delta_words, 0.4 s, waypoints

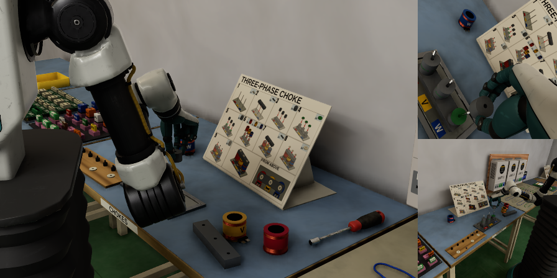R -89 516 1277, 0 100 1, 40 -1 91, 25, tips 14 26 124, 24 66 125, 7 65 125, -10 43 56, -22 42 51. Base. Camera 663, 0 35 94, 100 1 0

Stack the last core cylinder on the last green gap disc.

R left 5 down 13 near 2 tipright 1 close 15t503516496i499492498m500492497r500500500l501500500 B500500500
